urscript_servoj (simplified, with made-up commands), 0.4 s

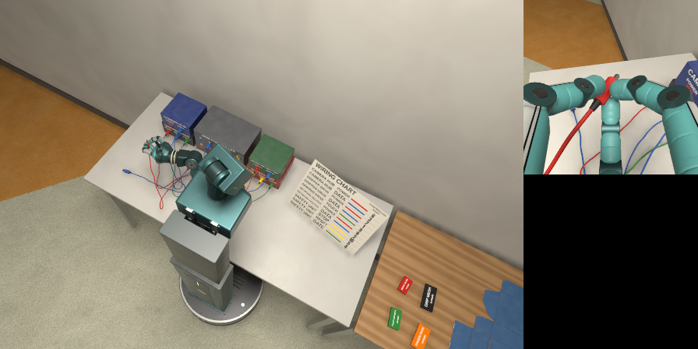R joints -61 15 137 53 -73 102, 208 477 1117, 23 90 -37, 83 -38 -41, 8, tips 0 -15 152, 7 4 149, -13 7 151. Torso joints 643. Base. Camera -345 -269 2449, 44 16 -88, 47 -88 8
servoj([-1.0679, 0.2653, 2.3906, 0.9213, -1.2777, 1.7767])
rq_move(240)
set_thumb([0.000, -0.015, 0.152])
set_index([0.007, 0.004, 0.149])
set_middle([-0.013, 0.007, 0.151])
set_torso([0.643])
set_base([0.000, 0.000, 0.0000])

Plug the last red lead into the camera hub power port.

servoj([-1.2270, 0.3569, 2.2152, 0.5479, -1.3737, 1.8193])
rq_move(255)
set_thumb([0.000, -0.007, 0.149])
set_index([0.004, 0.003, 0.147])
set_middle([-0.004, 0.002, 0.146])
set_base([0.000, 0.000, -0.0003])
